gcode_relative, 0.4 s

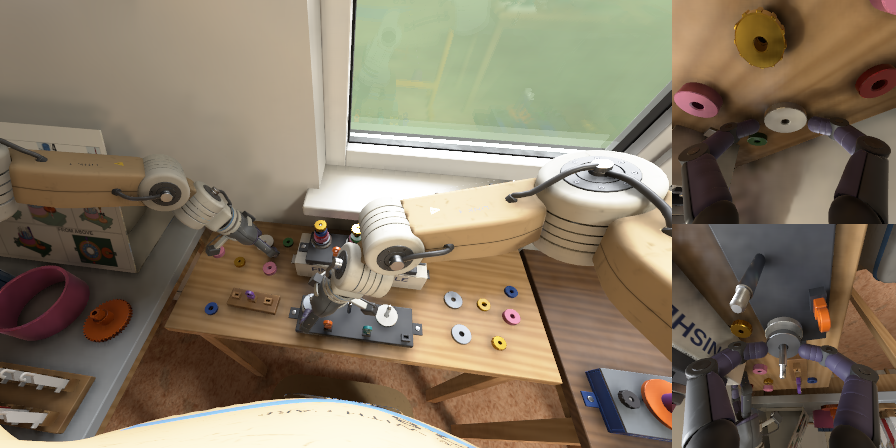R 304 88 36, 11 39 -91, -96 26 0, 32, tips 0 -25 130, 0 23 131. L 463 236 3, 31 -27 -91, 65 76 0, 52, tips 0 34 132, 0 -34 133. Base. Camera 98 11 585, 61 8 -79, 12 -99 0

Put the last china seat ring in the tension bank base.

T1 G91 G1 X0.0 Y0.8 Z-8.0 A0.0 B0.0 C0.0 S16.9
T1 M100 (thumb) 0.0 4.3 -1.1
T1 M100 (index) 0.0 -5.8 -3.9
T2 G91 G1 X0.0 Y0.0 Z0.0 A0.0 B0.0 C0.0 S52.0
T2 M100 (index) 0.0 0.9 0.5
